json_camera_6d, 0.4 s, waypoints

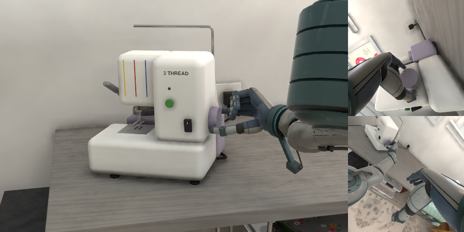R 409 -67 747, 3 97 26, -15 -25 96, 93, tips 15 -10 122, 21 103 119, 4 105 123, -13 105 119, -28 101 98. L 99 8 1176, -94 12 33, -23 50 -84, 41, tips 15 -6 122, 15 -89 122, 7 -36 87, -9 -31 78, -18 -32 70. Camera 435, -3 -97 -26
{"right": {"position": [0.409, -0.067, 0.747], "rotation": [-0.988, 0.068, -0.136, -0.149, -0.251, 0.957], "gripper": 0.093, "thumb": [0.015, -0.010, 0.122], "index": [0.021, 0.103, 0.119], "middle": [0.004, 0.105, 0.123], "ring": [-0.013, 0.105, 0.119], "little": [-0.028, 0.101, 0.098]}, "left": {"position": [0.099, 0.008, 1.176], "rotation": [0.264, 0.860, 0.436, -0.233, 0.495, -0.837], "gripper": 0.041, "thumb": [0.015, -0.006, 0.122], "index": [0.015, -0.089, 0.122], "middle": [0.007, -0.036, 0.087], "ring": [-0.009, -0.031, 0.078], "little": [-0.018, -0.032, 0.070]}}

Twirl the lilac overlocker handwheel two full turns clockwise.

{"right": {"position": [0.408, -0.066, 0.747], "rotation": [-0.988, 0.069, -0.136, -0.149, -0.251, 0.957], "gripper": 0.093, "thumb": [0.015, -0.010, 0.122], "index": [0.021, 0.103, 0.119], "middle": [0.004, 0.105, 0.123], "ring": [-0.013, 0.105, 0.119], "little": [-0.028, 0.101, 0.098]}, "left": {"position": [0.096, 0.009, 1.174], "rotation": [0.649, 0.322, 0.690, -0.105, 0.935, -0.338], "gripper": 0.040, "thumb": [0.015, -0.007, 0.122], "index": [0.015, -0.089, 0.122], "middle": [0.007, -0.037, 0.087], "ring": [-0.009, -0.031, 0.077], "little": [-0.018, -0.032, 0.070]}}
